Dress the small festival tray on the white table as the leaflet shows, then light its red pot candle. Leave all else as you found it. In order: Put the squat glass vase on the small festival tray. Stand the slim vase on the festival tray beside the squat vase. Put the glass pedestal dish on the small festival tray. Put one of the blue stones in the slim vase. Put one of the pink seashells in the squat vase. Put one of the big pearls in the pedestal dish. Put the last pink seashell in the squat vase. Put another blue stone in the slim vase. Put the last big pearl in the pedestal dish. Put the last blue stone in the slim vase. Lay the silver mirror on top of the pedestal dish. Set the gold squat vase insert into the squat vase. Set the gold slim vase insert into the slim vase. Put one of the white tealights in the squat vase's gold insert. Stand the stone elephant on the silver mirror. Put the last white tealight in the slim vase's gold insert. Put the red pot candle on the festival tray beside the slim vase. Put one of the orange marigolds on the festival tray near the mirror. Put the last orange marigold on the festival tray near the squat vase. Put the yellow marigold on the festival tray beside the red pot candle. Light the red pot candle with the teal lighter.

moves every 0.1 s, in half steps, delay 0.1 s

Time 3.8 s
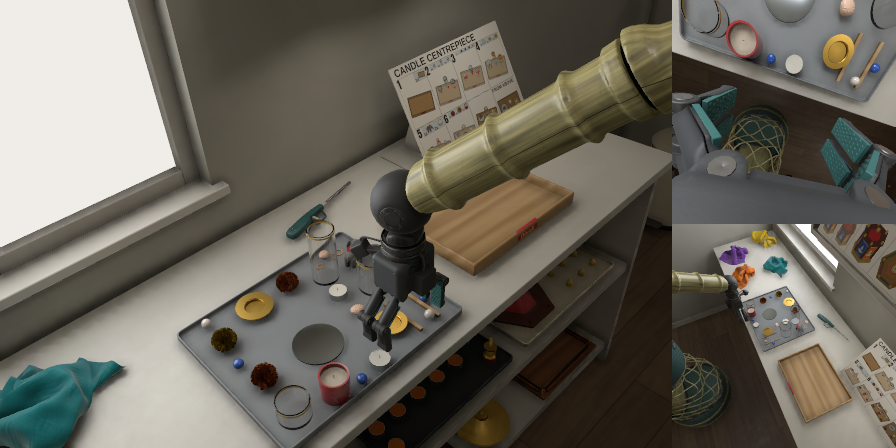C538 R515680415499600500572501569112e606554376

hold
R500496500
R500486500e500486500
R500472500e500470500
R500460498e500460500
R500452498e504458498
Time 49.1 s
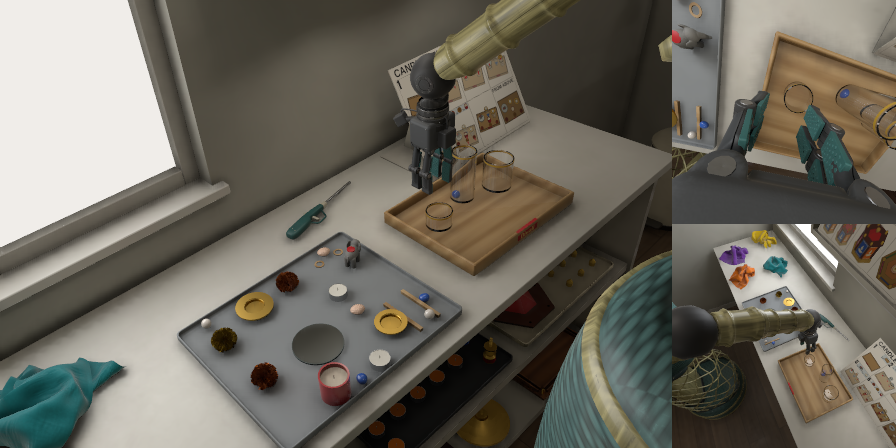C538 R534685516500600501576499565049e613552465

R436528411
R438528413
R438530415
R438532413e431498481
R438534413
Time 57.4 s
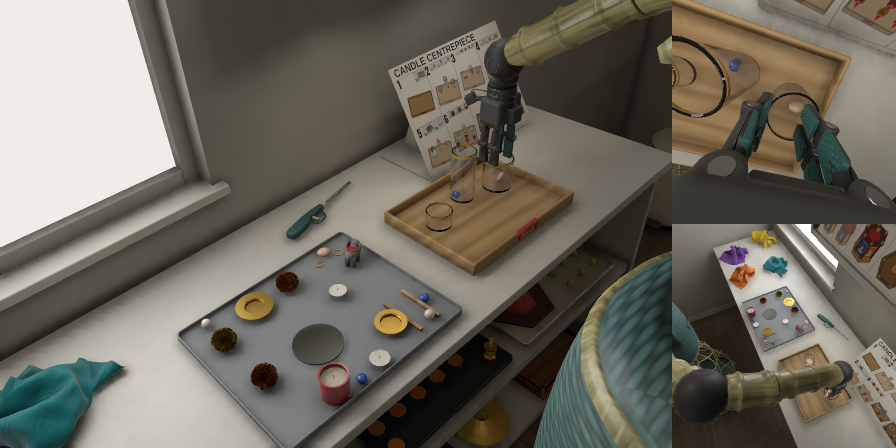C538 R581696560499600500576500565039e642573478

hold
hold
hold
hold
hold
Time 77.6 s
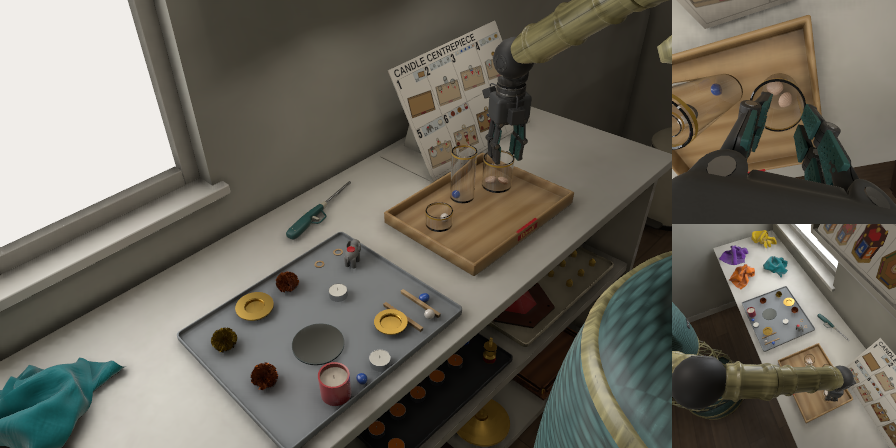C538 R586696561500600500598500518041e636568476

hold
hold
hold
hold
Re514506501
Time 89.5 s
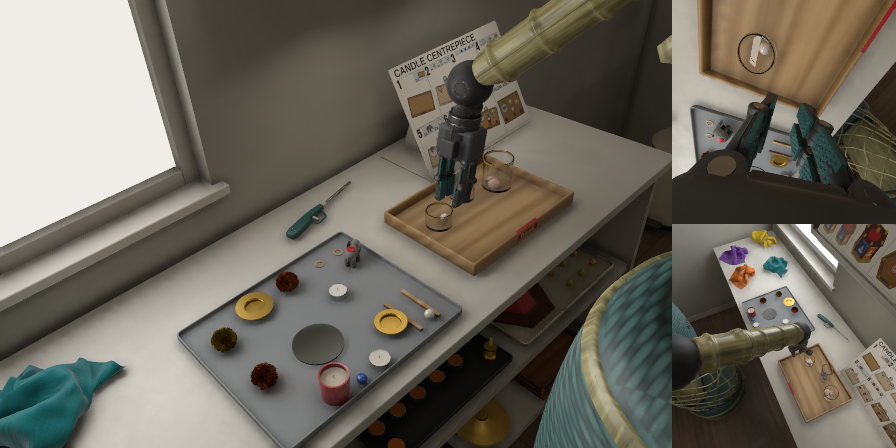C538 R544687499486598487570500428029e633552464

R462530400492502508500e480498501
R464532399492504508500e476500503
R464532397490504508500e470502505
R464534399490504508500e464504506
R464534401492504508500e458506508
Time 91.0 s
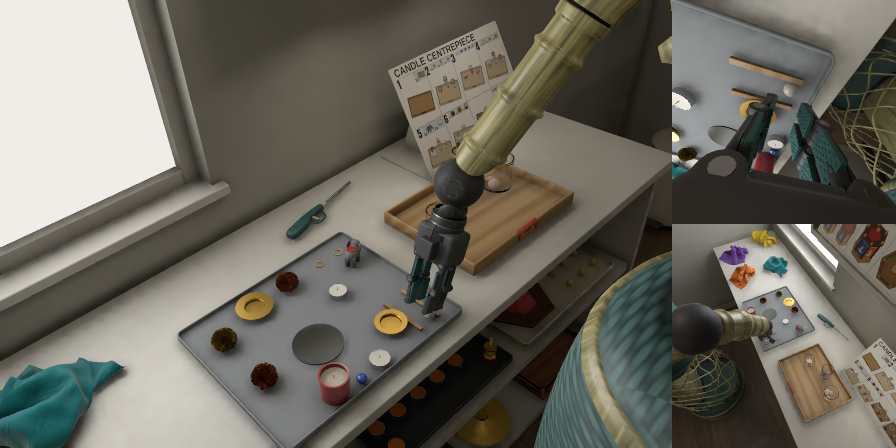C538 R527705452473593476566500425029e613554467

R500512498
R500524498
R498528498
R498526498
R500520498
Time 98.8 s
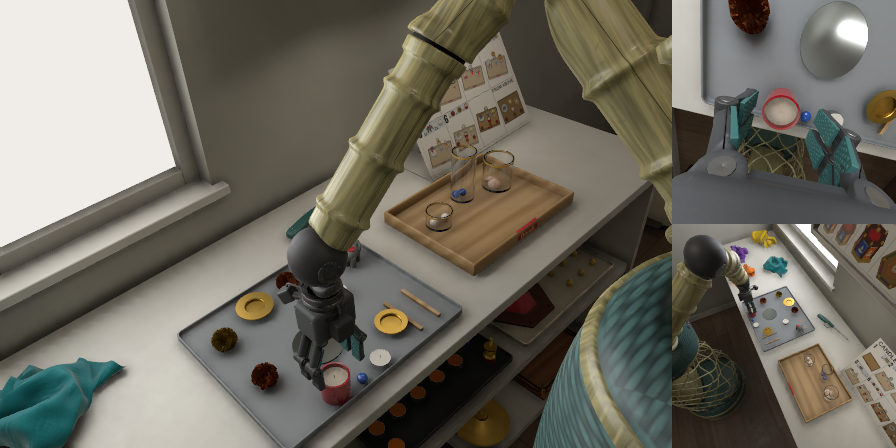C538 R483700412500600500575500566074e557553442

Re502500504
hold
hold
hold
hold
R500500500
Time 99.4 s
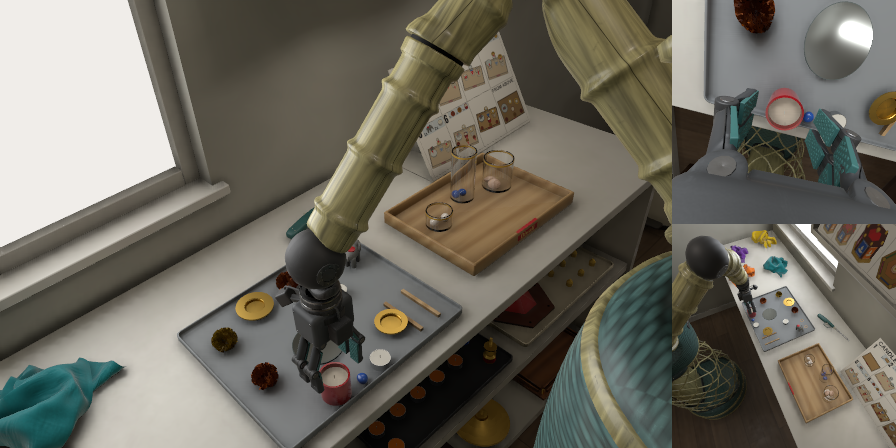C538 R483700412500600500575500566074e557553443

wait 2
R502514502
R502530502
R502542502
R500546500
R502534500
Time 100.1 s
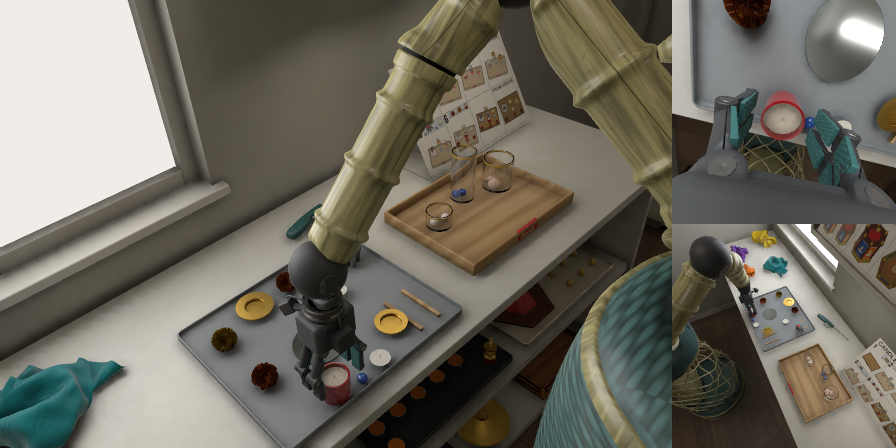C538 R484709413500600500575499566074e551556442

R500518500e490512504
R500508500e498508506
Re500502500
hold
R500498498500500500474
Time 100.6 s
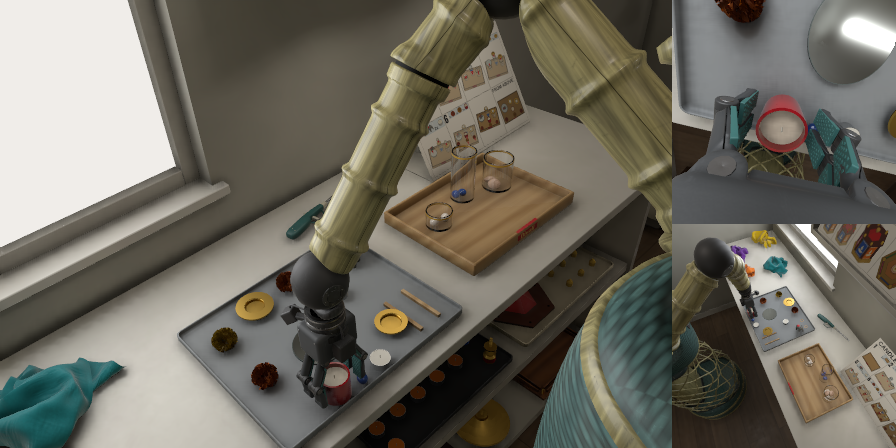C538 R484711413500600500575500566073e550558442

hold
hold
hold
hold
R500500500500500500493
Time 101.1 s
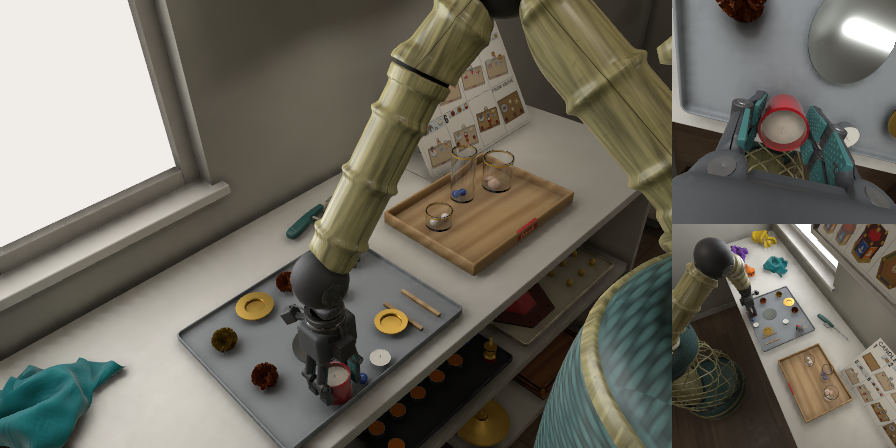C538 R484711413500600500575500566053e550558442

R500500500500500500504
hold
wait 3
R490494494
R480490489
R471492485
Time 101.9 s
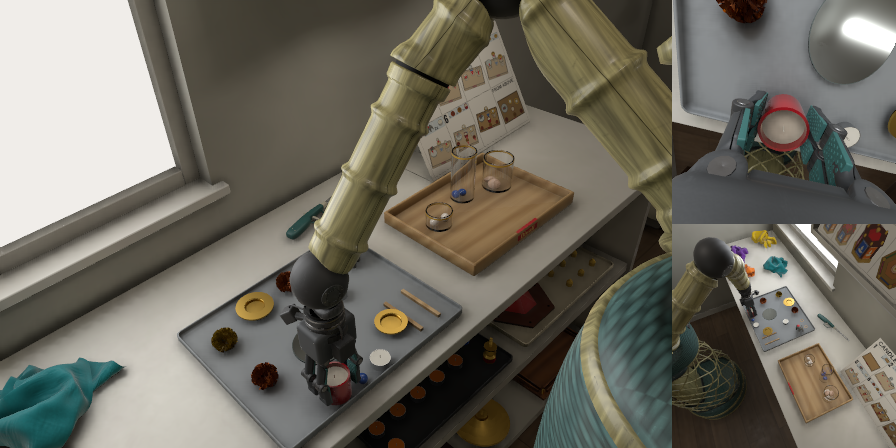C538 R482711412500600500575500566052e549558441

R469498483
R480506489
R490510494500500502514
R496506498500500502512
hold
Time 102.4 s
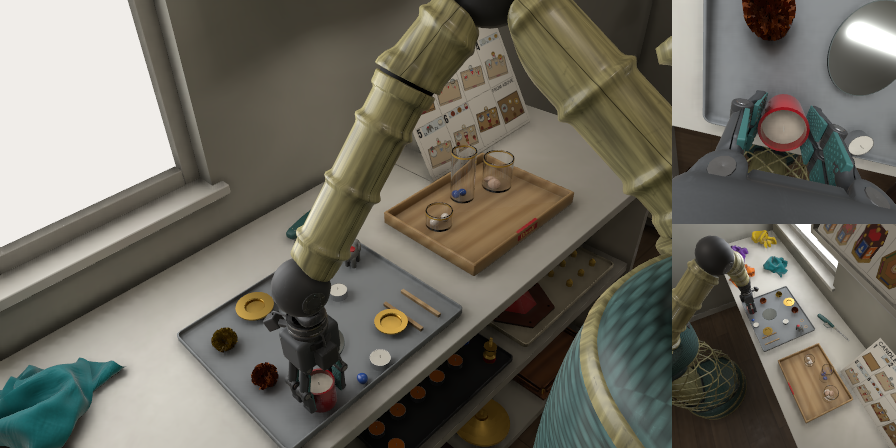C538 R477712409500600500575500566067e545560439

hold
hold
hold
R500484500
R502468500e525488513
R506442504
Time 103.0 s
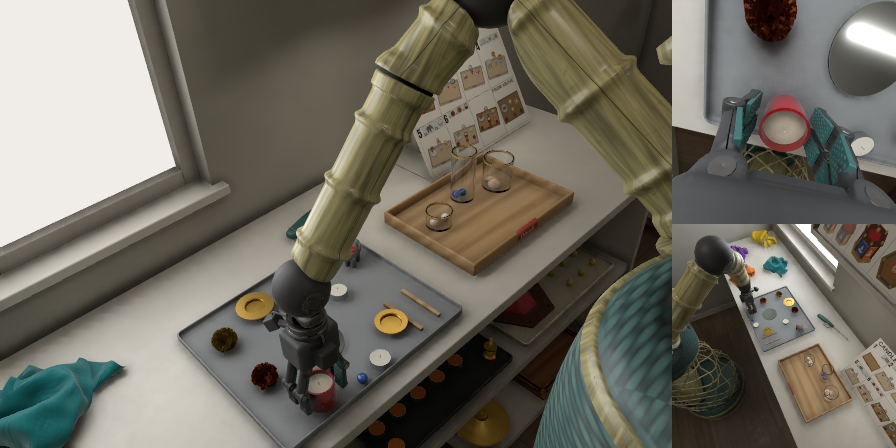C538 R477709409500600501575500566065e548558440

R514426509500500500467
R529428521
R543450530e569474529
R554492540
R556534544
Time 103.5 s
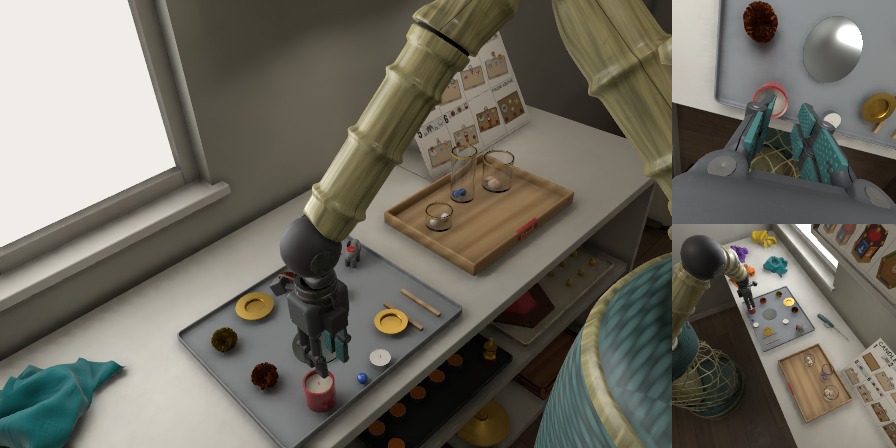C538 R486694416499600500575500566032e564550445

R543556532
R525558517e483524513
R510548508e476524509
R504532502e480514501
R500514498500500500500e488504497
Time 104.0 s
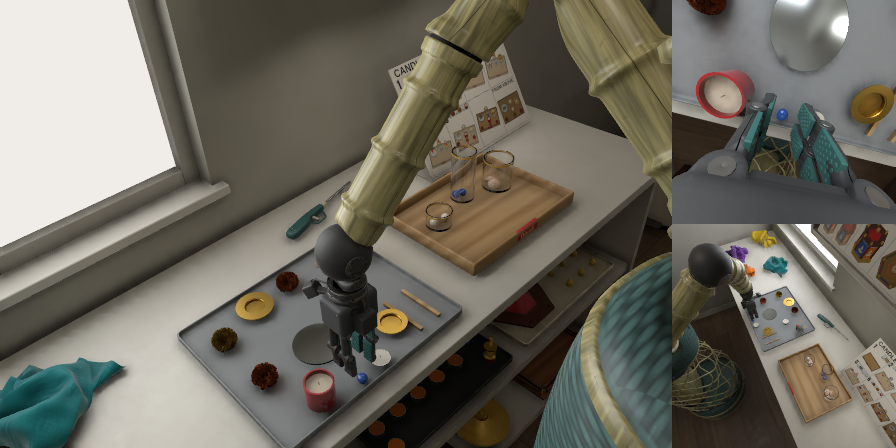C538 R493707421500600500575500566032e561555448

R500504498e494502496
Re500500498
hold
R500502500
R500514500
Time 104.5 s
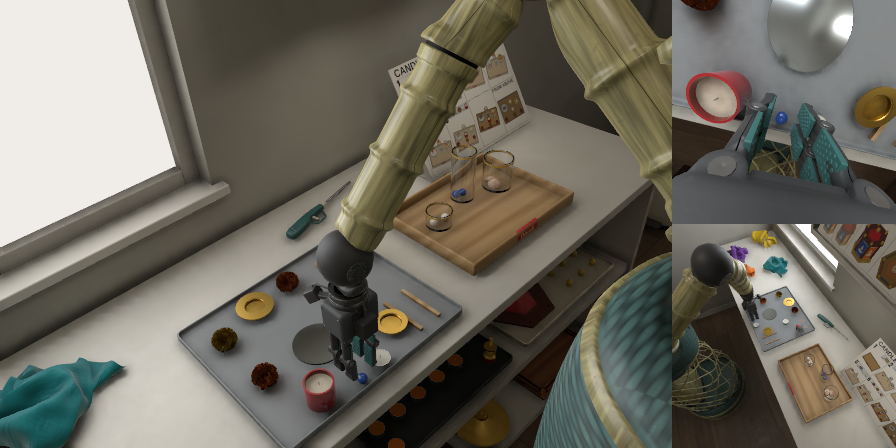C538 R493709421500600500575500566032e561555448

R500526500
R500528500
R500520500
R500516500500500500500
R500514500
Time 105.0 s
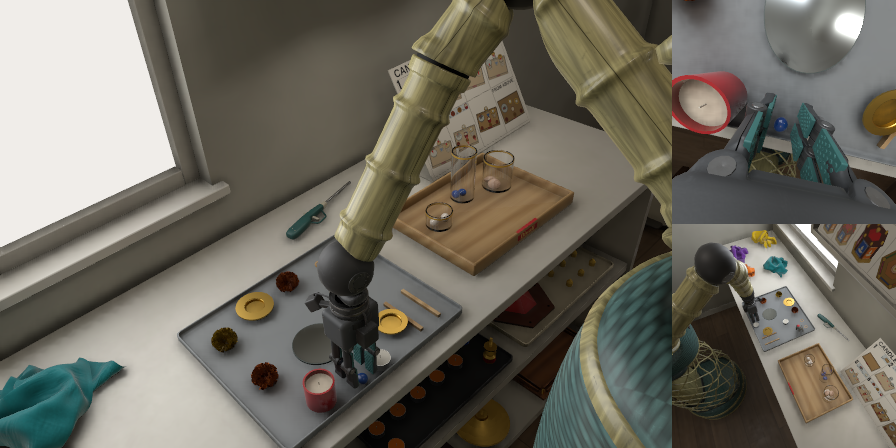C538 R493715421500600500575500566032e556558447

hold
hold
R500498498500500500482
hold
R500500500
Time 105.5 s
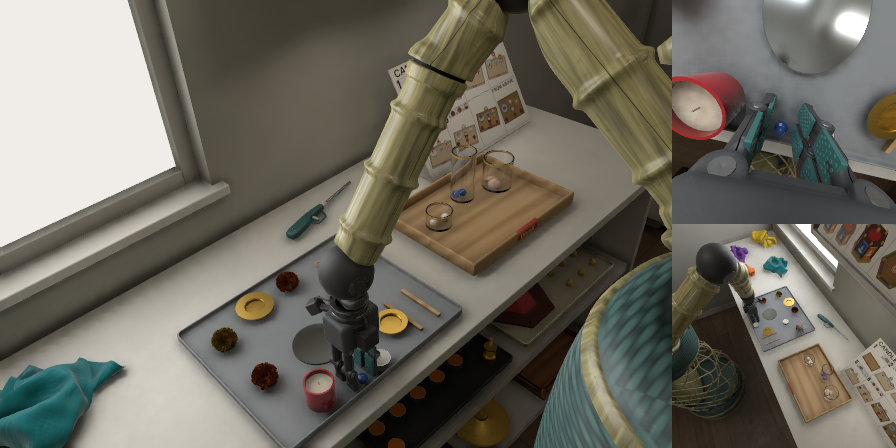C538 R493716421500600500575500566018e555558447

hold
hold
R500500500500500500494
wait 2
R500484502
R504464508
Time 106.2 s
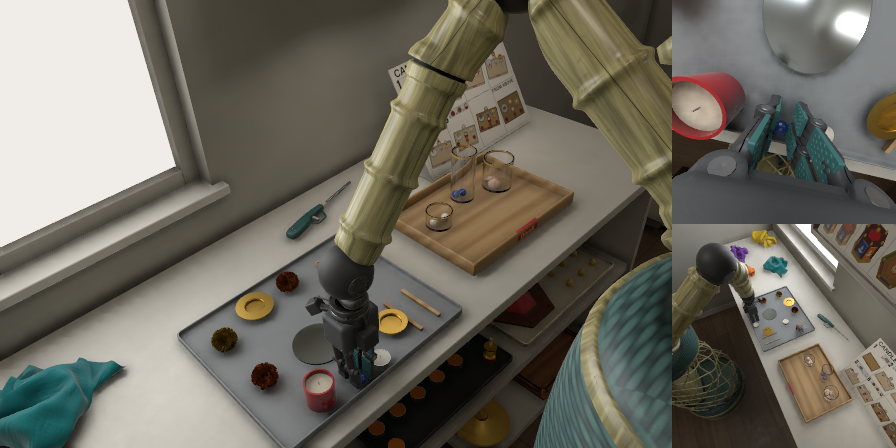C538 R493713422500600500575500566018e556558447

R515444529e563478525
R526434553e590478540
R535438573e602484546
R540446582e602490544
R540456588e598496542
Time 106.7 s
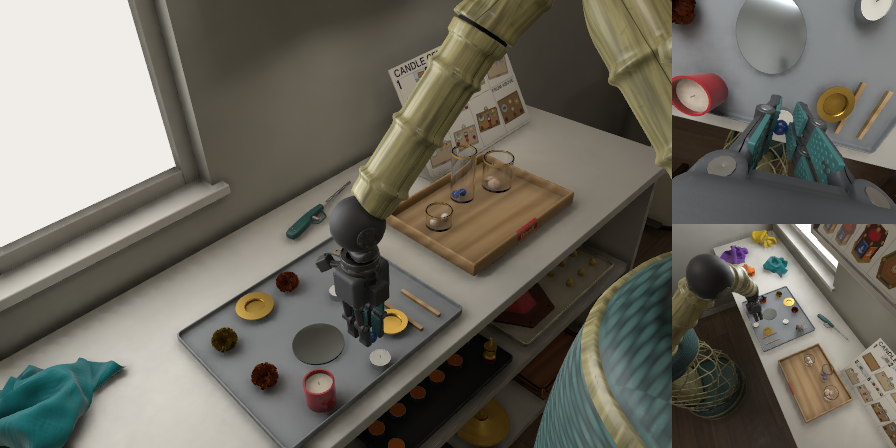C538 R502697439499600500575501566018e580553457

R542460592e594500536
R544466592e591504532
R544468594e587508528
R544470594e583510526
R542472594502502500500e577512523
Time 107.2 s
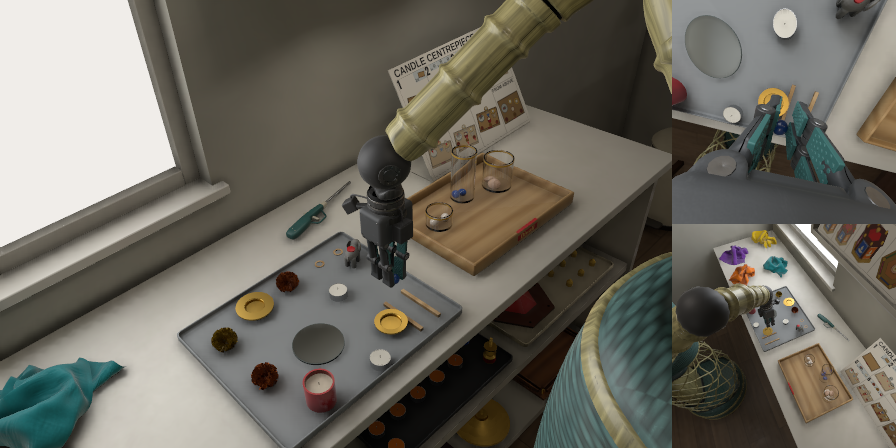C538 R513689462500600499575501566018e606555466

R544476596e573516521
R544478596e569518519
R544478598e565520515
R544480598e559520514
R544482596e553522514
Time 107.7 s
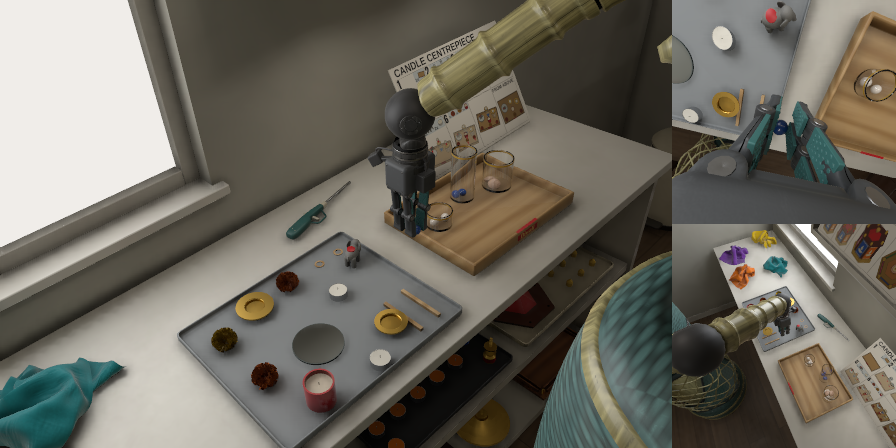C538 R526683489499600499576501565018e626560472

R544484596e549522514
R544486596e543524512
R544486598e539524512
R544488598e533526513
R544490596e529526513
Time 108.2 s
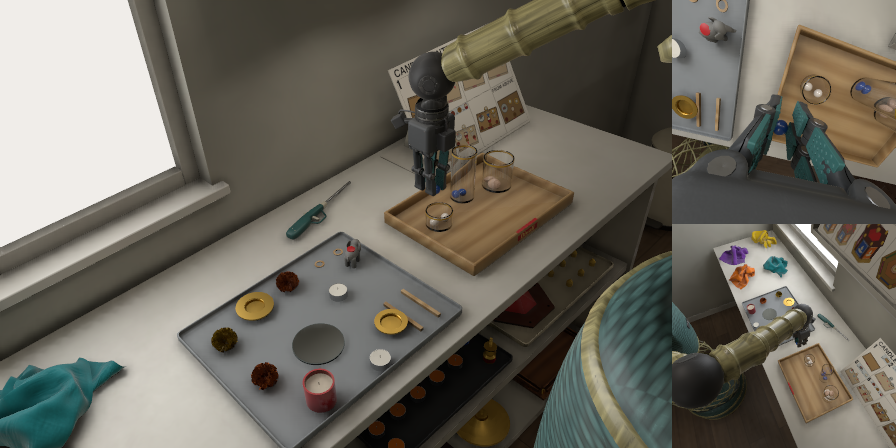C538 R539679516499600499576501566018e638567476

R544492596e523526513
R544494598e519528513
R544498598e513530515
R544502596502502500500e509530516
R540510590e501530516
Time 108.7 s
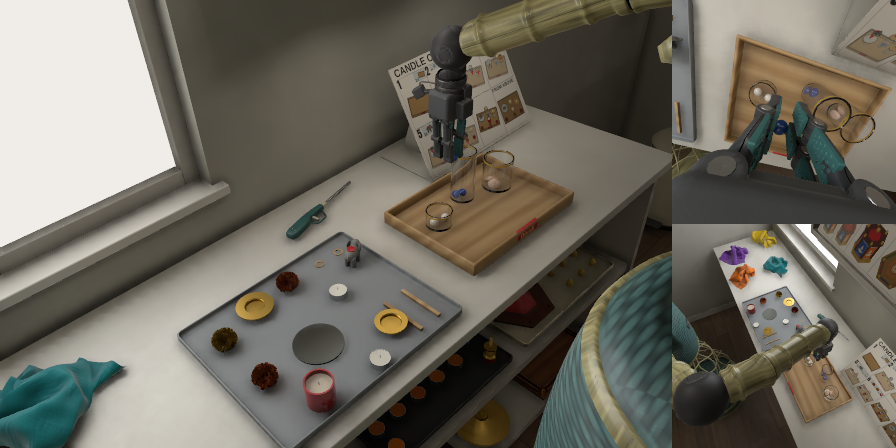C538 R552678543499600499576501565018e644576480

R535516579e497530518
R524520553e495524514
R511520528e494516510
R502512510
R498502500
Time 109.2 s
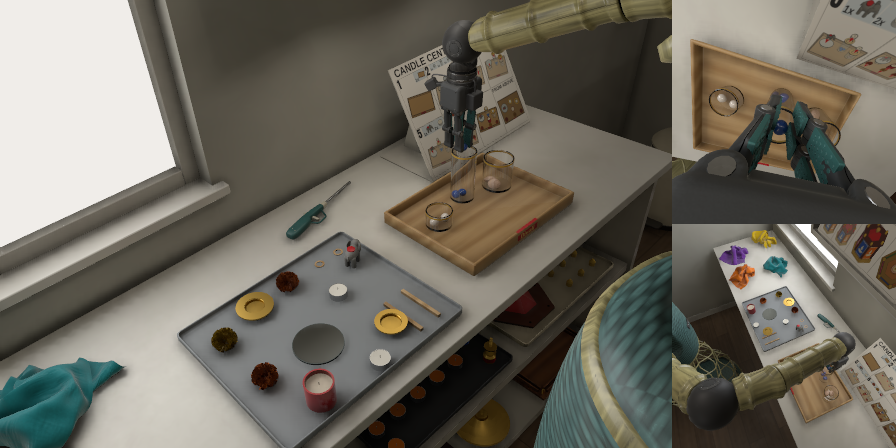C538 R558683556499600500576501565018e643582483

hold
hold
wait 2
R498498496
hold
hold
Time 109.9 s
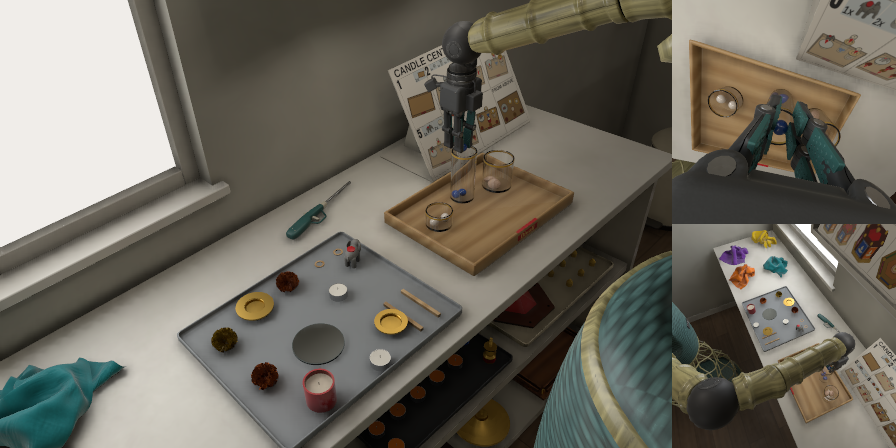C538 R557683556499600500576500565018e643581483

hold
R500498498500500500515
R498498498500500500513
hold
hold
hold
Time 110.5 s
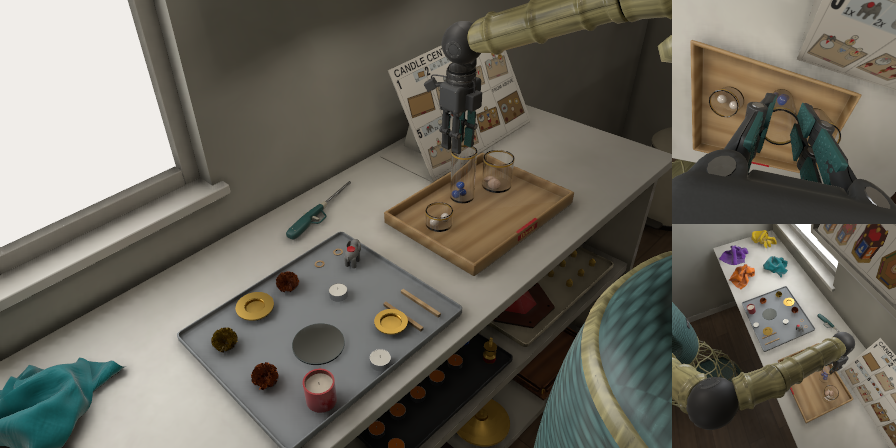C538 R557683556499600500576500565031e643581483

hold
hold
hold
hold
hold
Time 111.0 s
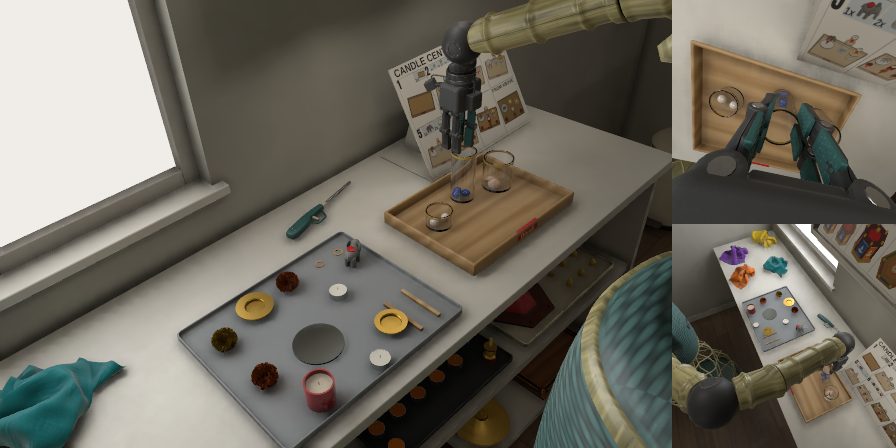C538 R557683556499600500576500565031e643581483

hold
hold
hold
hold
hold
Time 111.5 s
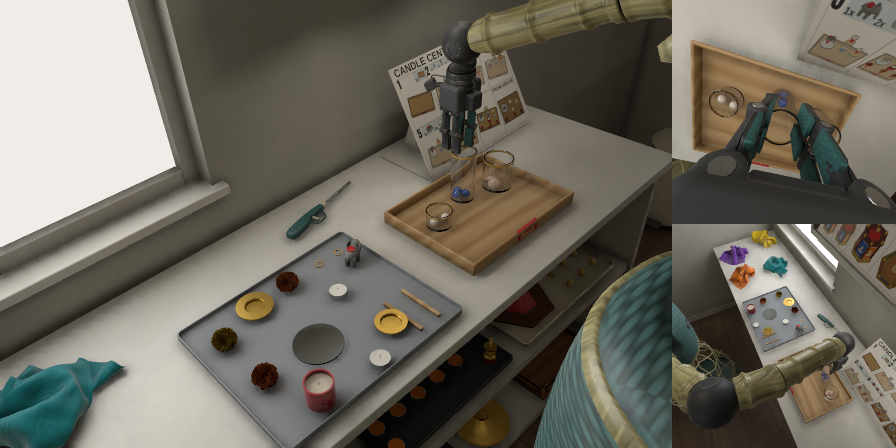C538 R557683556499600500576500565031e643581483

hold
hold
R494488490
R485478477
R466482449
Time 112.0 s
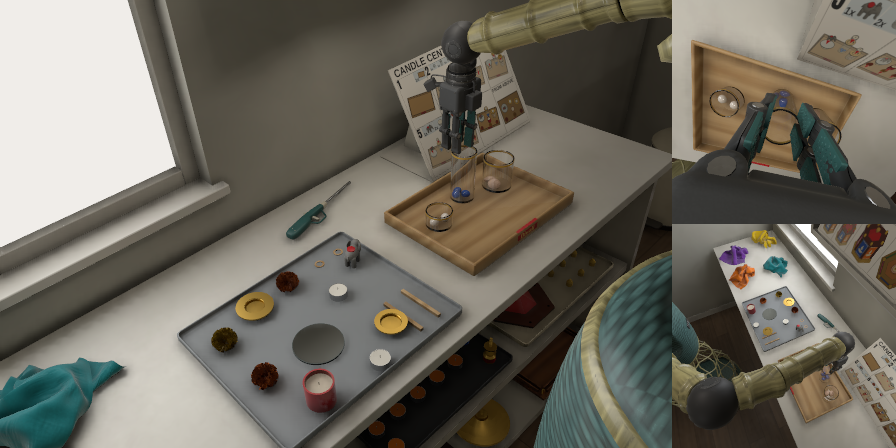C538 R556681554499600500576500565031e643580482

R449492426e484474489
R440502414e476476491
R438508413e470476491
R438514413e464478494
R436518413498500500540e458482494
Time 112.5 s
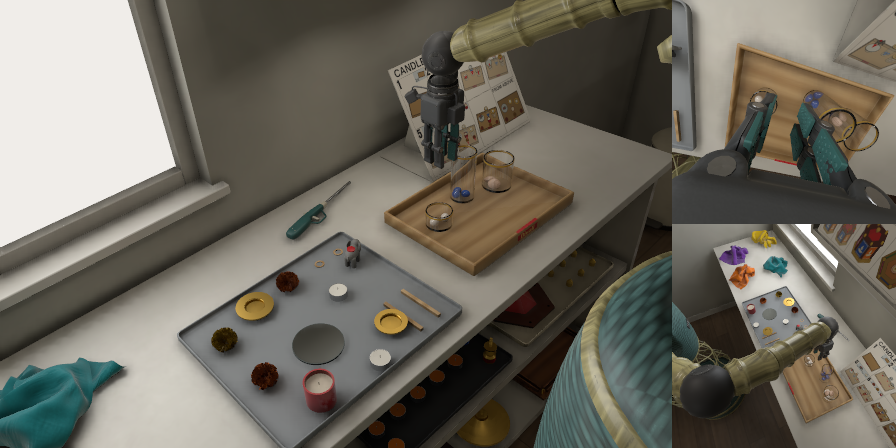C538 R542682534500600501576500565031e635572479

R438520413498498500540e454484494
R438520413500498500540e452484494
R438522413500500500540e448484494
R440524412498500500540e442486492
R440526414e440488493
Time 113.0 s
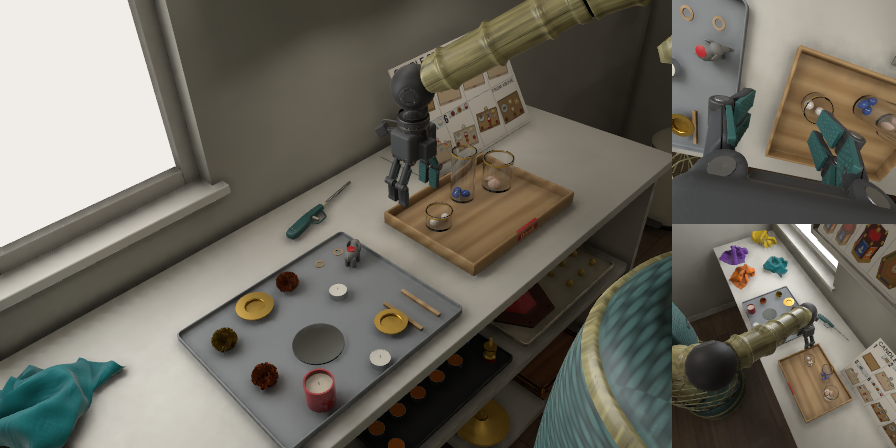C538 R525688510500600500576499565102e620568477

R438526415e436488491
R440526414e431490489
R440526414e429492487
R440528414e427494485
R440530416e423498483
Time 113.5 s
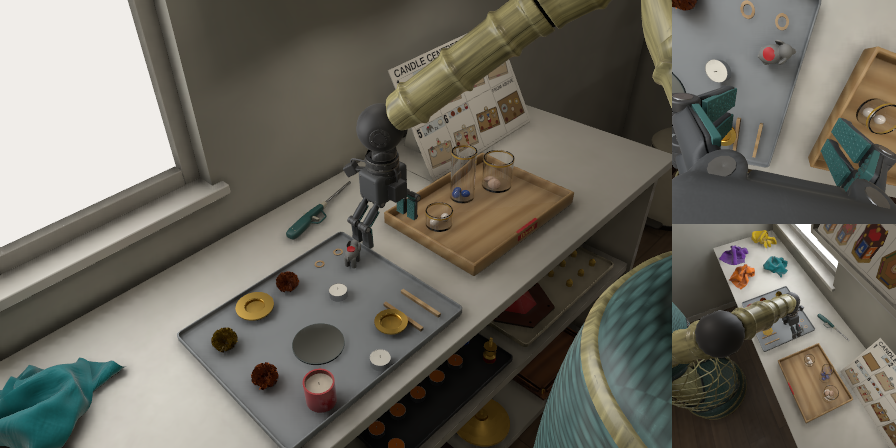C538 R508695487500600500576500565112e600565473

R440530416e421500481
R440530414e421502479
R440532414e419504475
R440532416500498502500e417506472
R442534418e417510470
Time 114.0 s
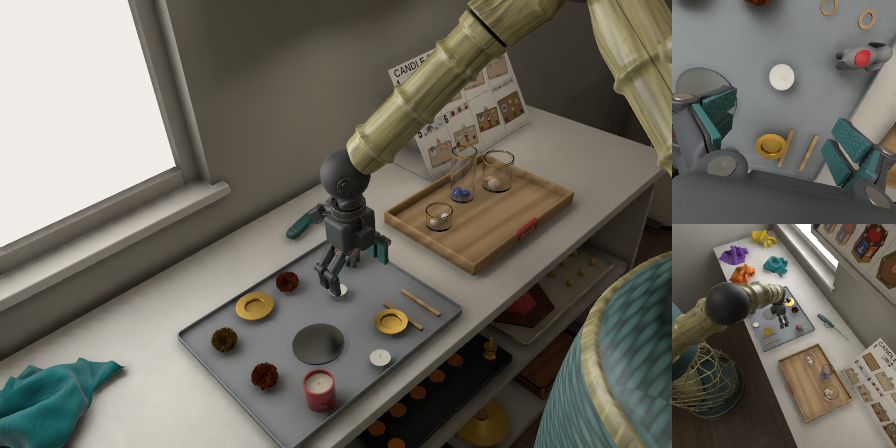C538 R491704463500600500576500566112e577565466

R442536418e417514468
R445534422e421516467
R453534432e431516471
R468528453
R481520473
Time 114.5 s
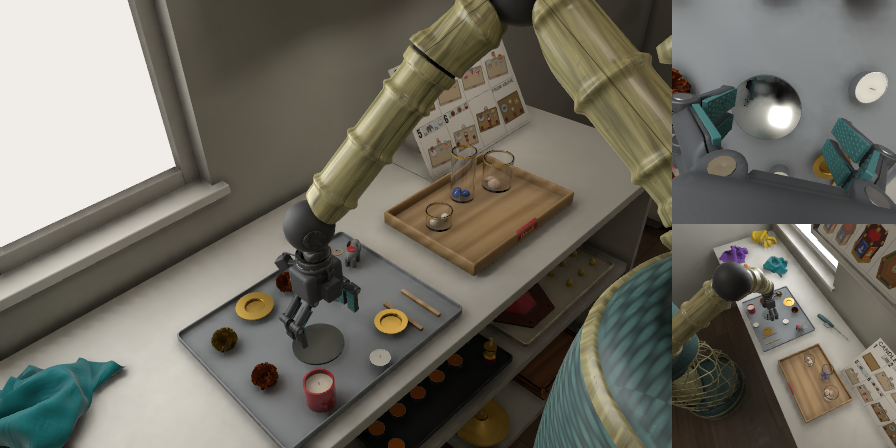C538 R476714442500600500575500566112e557569458

R493510488
hold
hold
hold
hold
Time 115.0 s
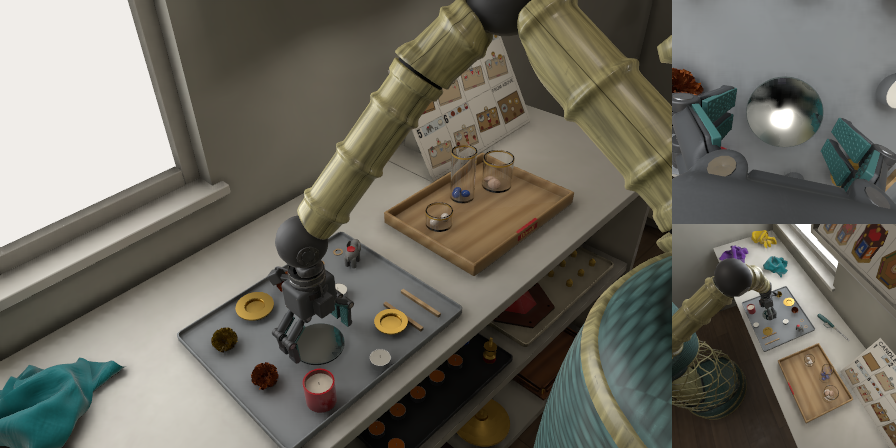C538 R475715441500600500575500566112e555569457

hold
R500500502
hold
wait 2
R500514500
R500526502
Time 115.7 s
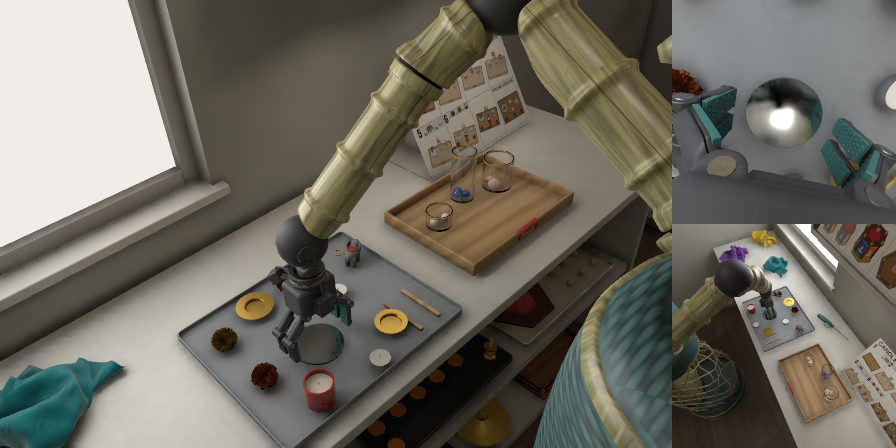C538 R475717441500600500575500566112e555570457

R500522502
R500512500
hold
hold
R500500500500500500480
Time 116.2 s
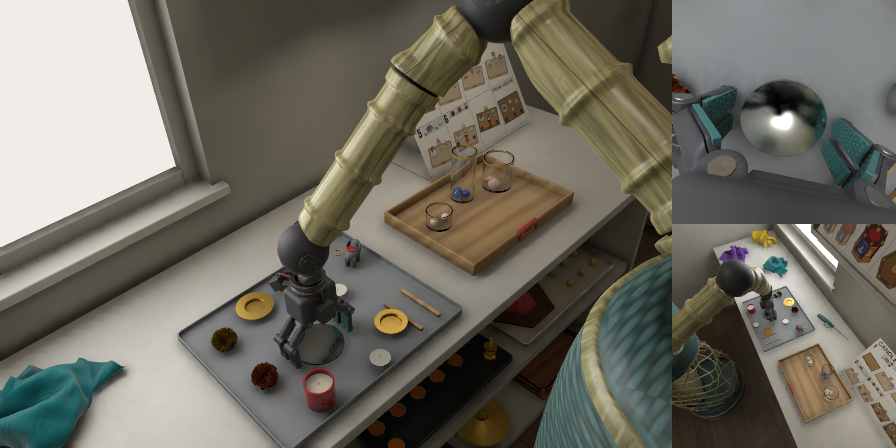C538 R475720441500600500575500566112e553572457

hold
hold
hold
hold
R500506500500500500492
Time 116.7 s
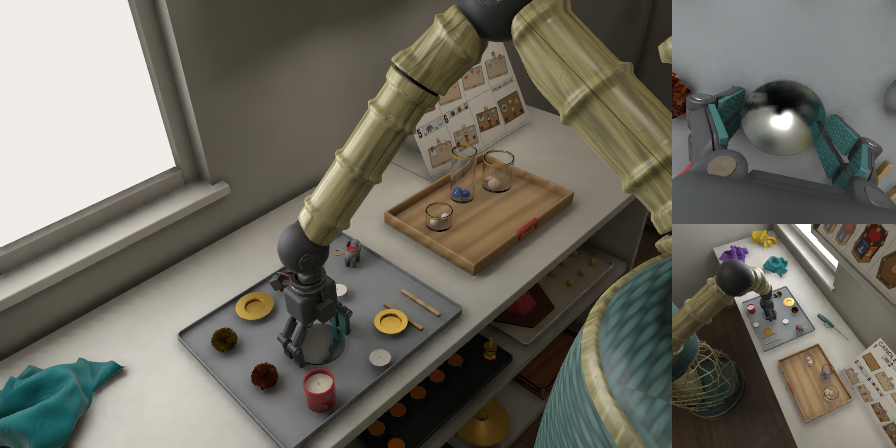C538 R475719441500600500575500566098e553571457

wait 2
R502490504
R509474512e526490511
R528458535e555482524
R549454562e575478533
R561462575e586482538
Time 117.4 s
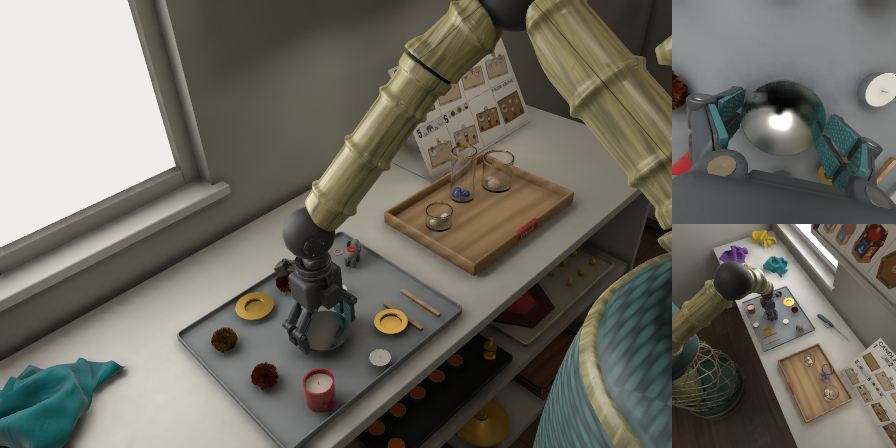C538 R481712449499600500575500566098e564568462

R566474581e586490538
R566478583e584494534
R568482583e581498533
R566484583e581502531
R566488583500502498500e579506529
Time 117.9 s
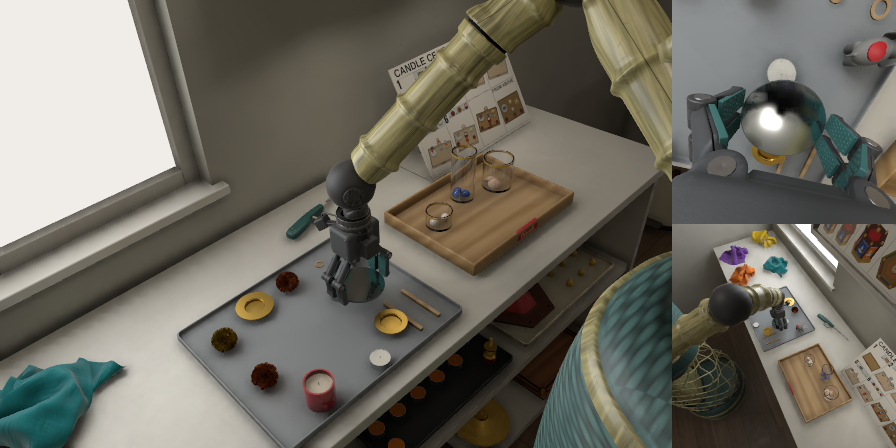C538 R501706474499600500575501566098e588567472

R566490583e577508525
R566492583e577508523
R568492585e577512521
R568492585502502500500e575512519
R566494583e571516517
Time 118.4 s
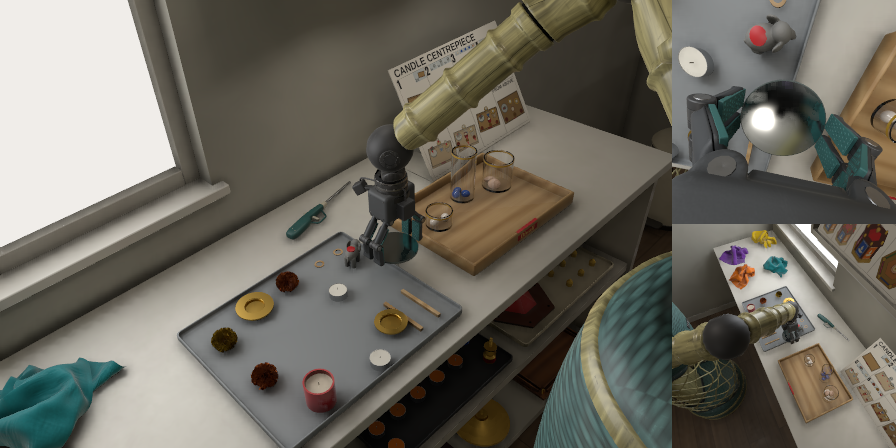C538 R520704498500600500576501565098e610570478

R566496583e567518515
R566498585e563520513
R566498583e561522511
R561500579e554522510
R555502570e544520508
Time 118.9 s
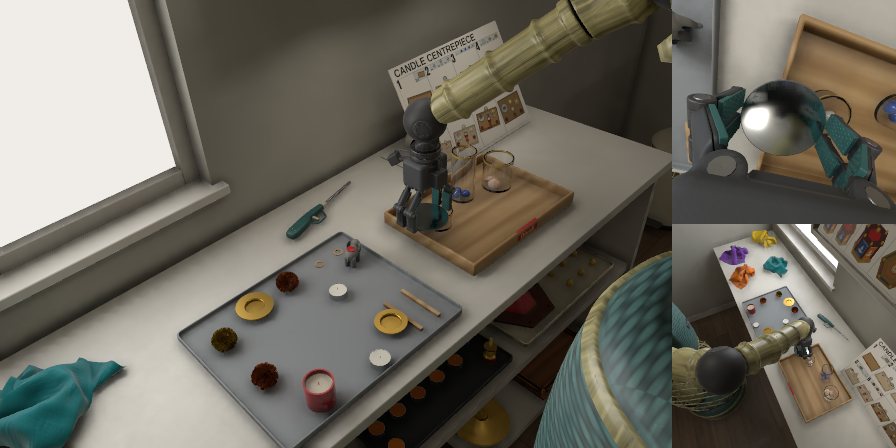C538 R537704519500600499576501565098e628576482

R540504550e528514505
R523504529e514510503
R509502512
hold
hold
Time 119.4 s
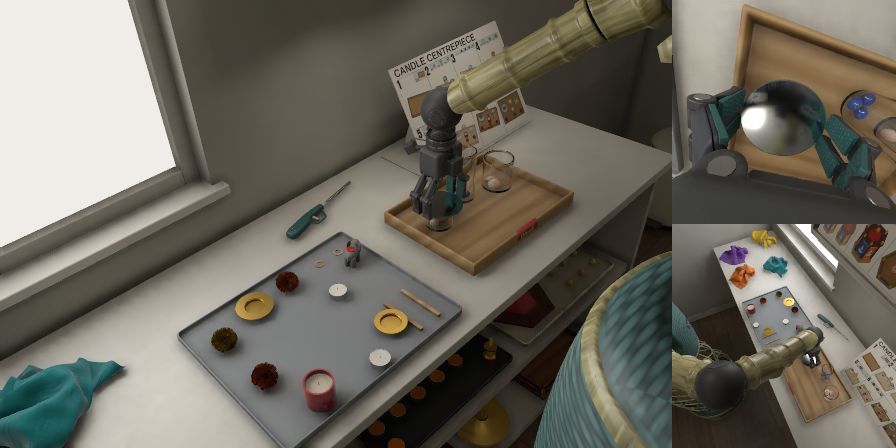C538 R543705526500600500576500565098e633579483

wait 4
R498498498
hold
hold
hold
R500510498
R502520496
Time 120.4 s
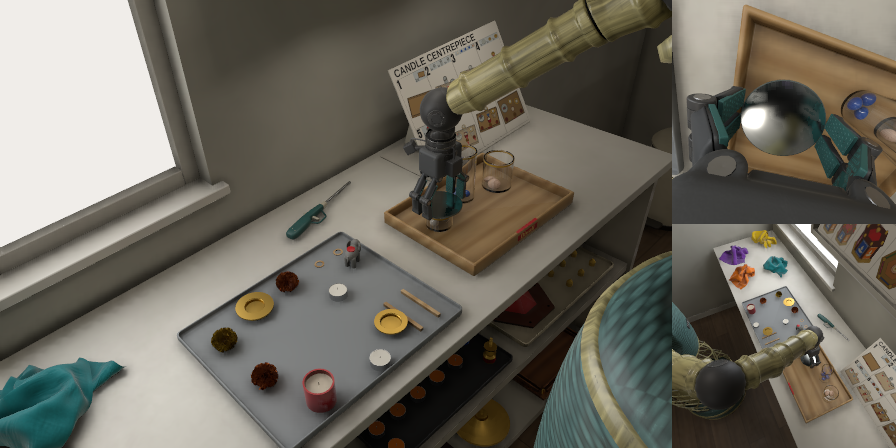C538 R543706526500600500576500565098e632579483

R502520496
R500514498500500500514
R500506500500500500513
hold
hold
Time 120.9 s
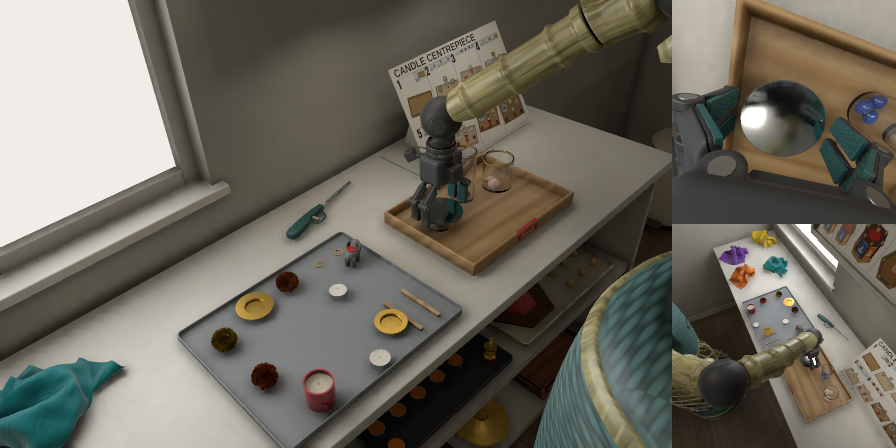C538 R544709526500600500576500565111e631580484

hold
hold
R496484498
R490468492
R467456477e490478490
R440454463e468476489
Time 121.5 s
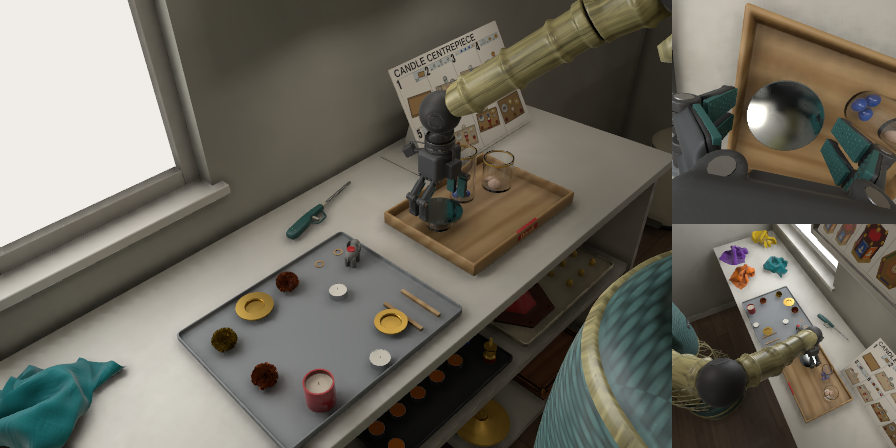C538 R540703524500600500576500565111e630577483

R422460453e445474488
R414470450e435476489
R412476448e431480489
R412480446500500500476e429484487
R412484446e427488487
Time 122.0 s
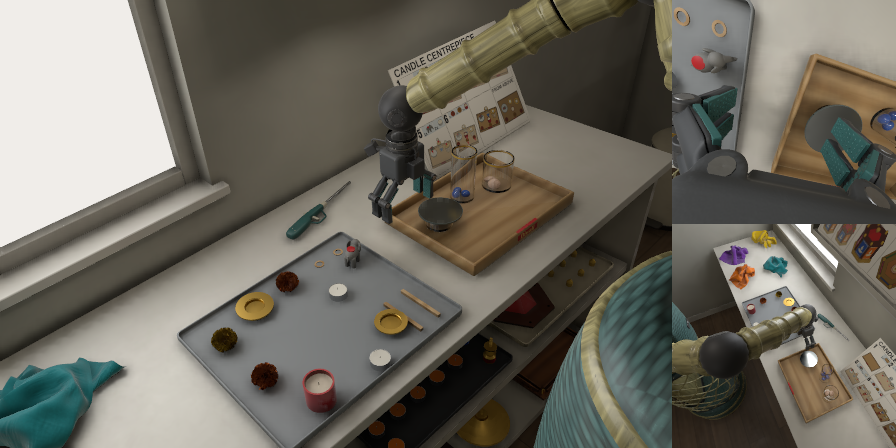C538 R517695510500600500576500565111e612571479

R410486446e427492487
R412490448e425494485
R412494446500498502500e425496483
R410496446e425500481
R412496446e423504481
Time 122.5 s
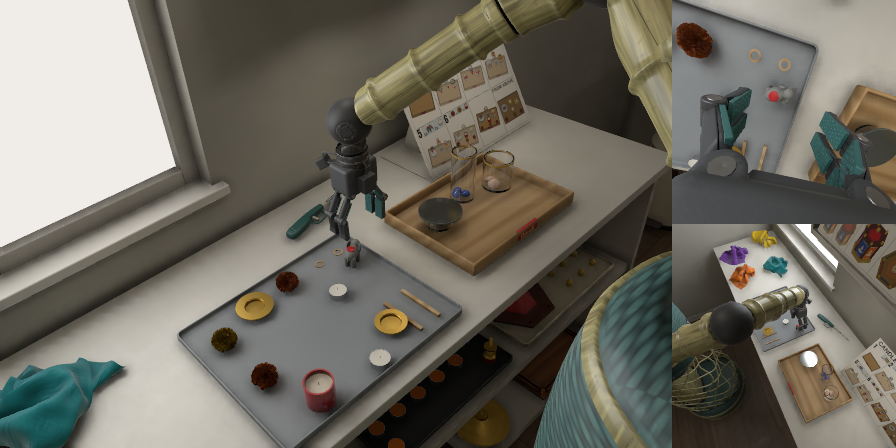C538 R490693494500600500576500565087e591570475

R412498446e423506479
R412502446e421510477
R410506448e421514475
R410510448e421518475
R412514446500498500500e421522473
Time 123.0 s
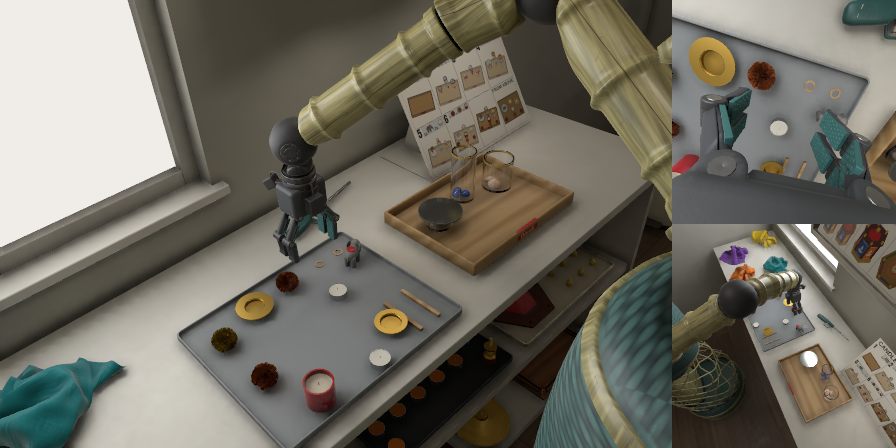C538 R467694481500600500576500565087e569573468

R414520446e421528473
R416528450
R420538453
R434552461
R455562472e452548490
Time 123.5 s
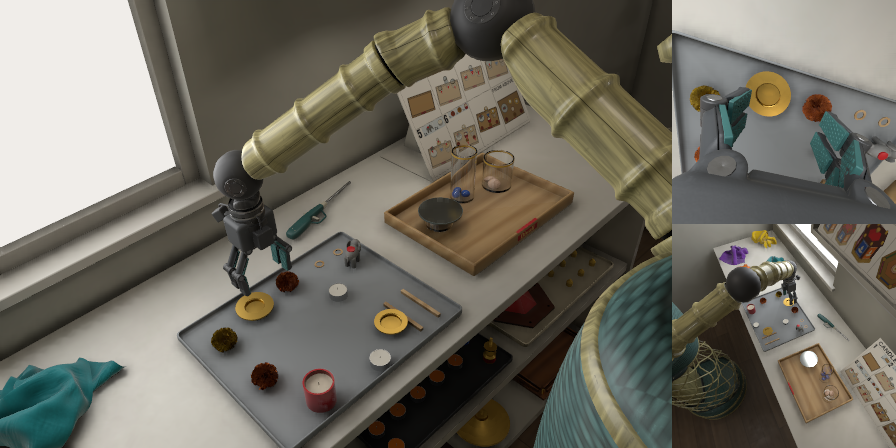C538 R445703468501600500575499566087e547582460

R477552487
R494534496
R502514502
R502504500
hold
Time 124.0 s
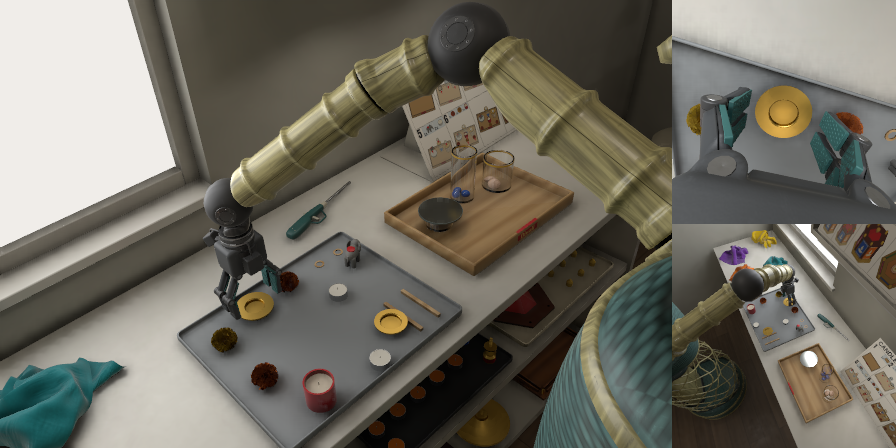C538 R442711466500600500575500566087e543588460

hold
hold
R500498500
R500498502
hold
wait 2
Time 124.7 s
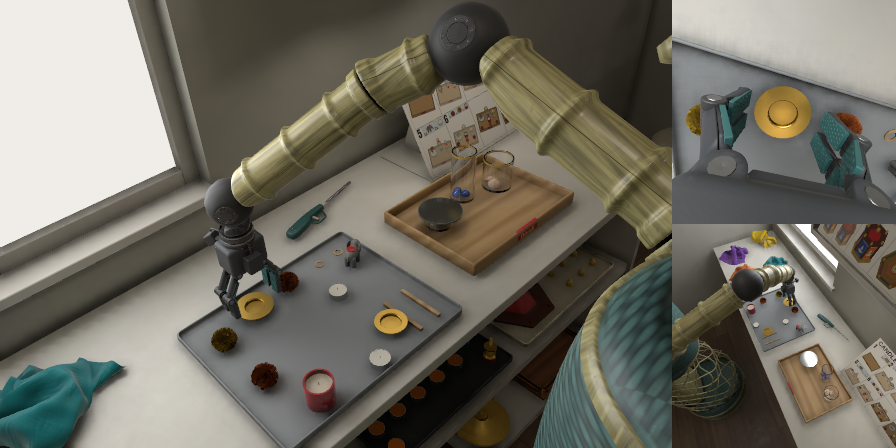C538 R442711467500600500575500566087e543588460

R500512500
R500524500
R500522498
R500514498
R502510500
